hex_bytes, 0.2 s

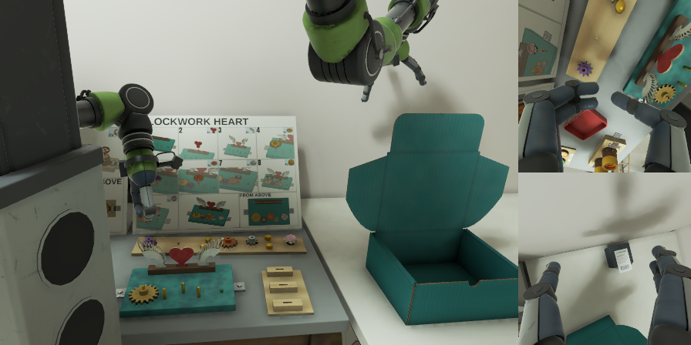R 355 114 1028, 34 81 48, 93 -37 -5, 126, tips 0 -75 146, 12 74 147, -12 74 147. L -226 366 729, 2 100 1, 42 1 -91, 15, tips 0 17 129, 12 -16 130, -12 -15 130. Base. Camera 463, 1 33 94, 100 -3 0

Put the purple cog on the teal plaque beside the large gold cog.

8008008008008008000008008008008008008008008008008347259627F07DB74DE04800800800800800800800800800800800800
